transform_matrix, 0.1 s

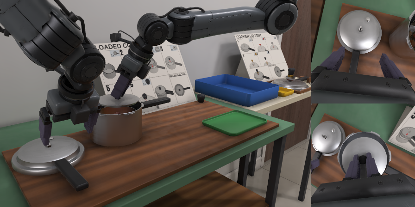R 381 106 952, 39 31 -87, 61 -79 0, 20. L 289 298 911, 50 1 -87, 2 -100 0, 94. Base. Camera -297 503 1172, 75 -59 -31, -62 -79 1
right matrix: 0.690 0.609 0.391 0.381 0.527 -0.793 0.305 0.106 0.496 -0.004 -0.868 0.952; gripper: 0.020
left matrix: 0.866 0.019 0.500 0.289 0.016 -1.000 0.009 0.298 0.500 0.001 -0.866 0.911; gripper: 0.094
base: 0.000 0.000 0.000

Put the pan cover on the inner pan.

right matrix: 0.688 0.609 0.394 0.386 0.527 -0.793 0.306 0.108 0.499 -0.003 -0.867 0.927; gripper: 0.000
left matrix: 0.866 0.018 0.500 0.289 0.017 -1.000 0.008 0.298 0.500 0.002 -0.866 0.911
